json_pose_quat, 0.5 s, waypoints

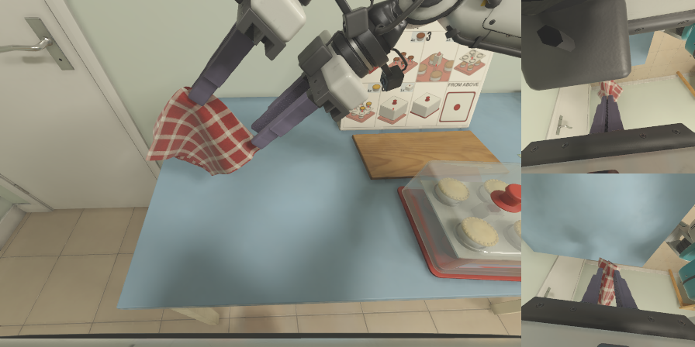R 434 -1 1041, -2 67 -74, -100 -3 0, 26. L 433 86 1119, -2 67 -74, -100 -3 0, 2. Base. Head 0 52. Camera 145 0 1297, 62 0 -79, 0 -100 0
{"right": {"position": [0.434, -0.001, 1.041], "rotation": [0.250, -0.669, 0.651, 0.256], "gripper": 0.026}, "left": {"position": [0.433, 0.086, 1.119], "rotation": [0.250, -0.669, 0.651, 0.257], "gripper": 0.002}, "base": [0.000, 0.000, 0.000], "head": [-0.001, 0.908]}

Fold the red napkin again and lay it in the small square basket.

{"right": {"rotation": [0.247, -0.670, 0.653, 0.253]}, "left": {"rotation": [0.248, -0.670, 0.651, 0.255], "gripper": 0.000}, "head": [-0.003, 0.908]}
